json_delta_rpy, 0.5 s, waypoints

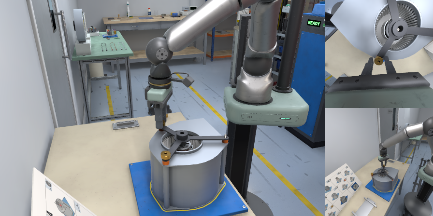R 410 -348 198, 0 0 -100, 99 -15 0, 33. Base. Camera 1137 -239 586, -90 -13 -42, -13 99 -2

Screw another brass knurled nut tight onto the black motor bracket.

{"arm": {"position": {"x": -0.7, "y": 0.6, "z": 0.0}, "rotation": {"roll": -0.1, "pitch": 0.0, "yaw": 38.6}, "grip": 0.00}}
